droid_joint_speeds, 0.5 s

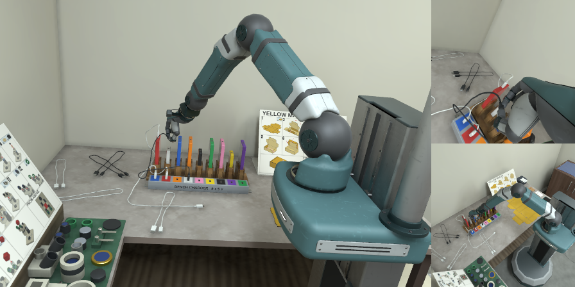R joints 58 49 91 -1 13, 434 -555 195, 16 0 -99, 37 -93 6, 0, tips 18 36 107, 19 55 109, 6 45 63. Torso joints 767. Base. Camera 370 745 707, -8 -93 -37, -99 5 10

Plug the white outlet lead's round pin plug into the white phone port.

[0.13, 0.21, -0.34, 0.03, 0.54, 1.00, 0.000, 0.000, 0.000, 0.000, 0.000, 0.000, 0.000, 0.000, 0.000, 0.000, 0.000, 0.000, 0.000]
